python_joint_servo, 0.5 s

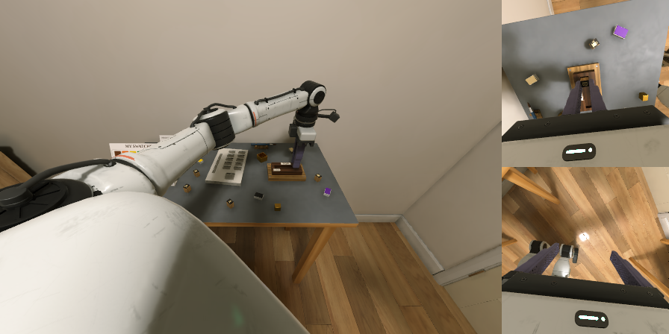R joints 122 64 -107 123 -72 93 -123, 360 -270 947, 0 0 -100, 0 -100 0, 128. L joints 79 30 -67 54 71 -99 -25, 610 292 842, 0 0 -100, -72 -70 0, 19. Torso joints 284. Head 45 41. Camera 129 60 1261, 53 53 -66, 71 -71 0
right.servo_j([2.125, 1.120, -1.859, 2.148, -1.257, 1.623, -2.140])
right.gripper.move(0.128)
left.servo_j([1.379, 0.518, -1.161, 0.936, 1.247, -1.719, -0.437])
left.gripper.move(0.019)
torso.move(0.284)
head.move(0.785, 0.720)

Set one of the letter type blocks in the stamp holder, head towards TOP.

left.servo_j([1.368, 0.504, -1.164, 0.915, 1.239, -1.702, -0.444])
left.gripper.move(0.000)
